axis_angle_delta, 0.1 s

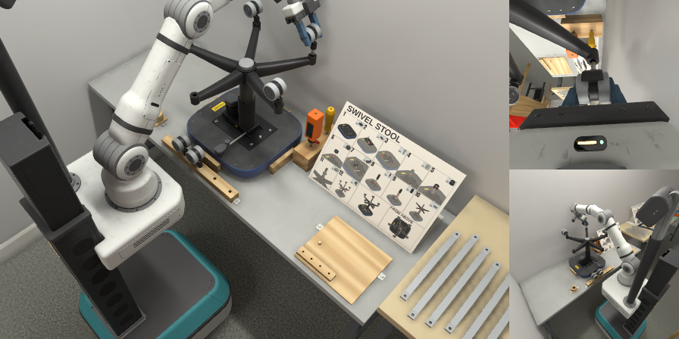R 723 -83 1100, 3 -56 -83, 100 6 0, 46. Base. Camera -239 -814 1965, 43 44 -79, 72 -70 0

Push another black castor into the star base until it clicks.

position: 0.0 0.0 -0.6; gripper: 3.7
base: 0.0 0.0 0.0
